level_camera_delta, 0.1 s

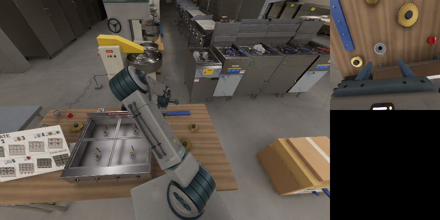R -10 675 576, 1 100 -3, 0 -3 -100, 74. Base. Head -21 46. Camera 854, 0 72 69, 100 0 0

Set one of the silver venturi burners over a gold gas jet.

R522544514503496502500 B500500500
